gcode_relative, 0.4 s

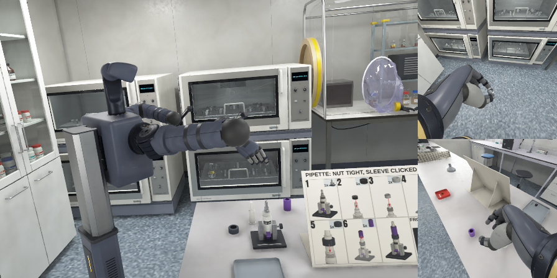R 448 -420 1128, 51 -13 -85, -25 -97 0, 20, tips 15 22 124, 15 72 125, 6 43 74, -10 40 66, -22 39 60. L 512 120 1129, 52 -17 -84, -31 -95 0, 6, tips 15 -32 124, 15 -60 126, 7 -45 62, -10 -43 56, -22 -42 51. Base. Camera -504 -1180 1554, 64 73 -25, 73 -68 -8

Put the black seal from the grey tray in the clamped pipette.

T1 G91 G1 X0.0 Y0.0 Z0.0 A0.0 B0.0 C0.0 S19.9
T2 G91 G1 X0.0 Y0.0 Z0.0 A0.0 B0.0 C0.0 S0.0
M100 (base) 0.6 -0.1 -13.9
